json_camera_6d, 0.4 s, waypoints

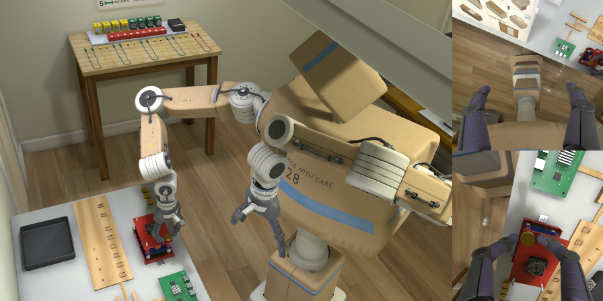R -189 279 1526, -5 78 63, -79 36 -50, 30, tips 0 -24 146, 0 23 147. L 76 207 1129, -5 78 62, -75 -44 50, 126, tips 0 75 146, 0 -74 147. Base. Camera 2095, 5 -78 -62
{"right": {"position": [-0.189, 0.279, 1.526], "rotation": [0.615, 0.515, -0.597, -0.787, 0.357, -0.503], "gripper": 0.030, "thumb": [0.000, -0.024, 0.146], "index": [0.000, 0.023, 0.147]}, "left": {"position": [0.076, 0.207, 1.129], "rotation": [-0.665, 0.442, -0.602, -0.746, -0.444, 0.497], "gripper": 0.126, "thumb": [0.000, 0.075, 0.146], "index": [0.000, -0.074, 0.147]}, "base": [0.000, 0.000, 0.000]}

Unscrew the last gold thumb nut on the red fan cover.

{"right": {"position": [-0.189, 0.279, 1.526], "rotation": [0.537, 0.546, -0.643, -0.843, 0.307, -0.443], "gripper": 0.028, "thumb": [0.000, -0.021, 0.146], "index": [0.000, 0.021, 0.147]}, "left": {"position": [0.076, 0.206, 1.129], "rotation": [-0.665, 0.441, -0.603, -0.746, -0.444, 0.496], "gripper": 0.126, "thumb": [0.000, 0.075, 0.146], "index": [0.000, -0.074, 0.147]}, "base": [0.000, 0.000, 0.000]}
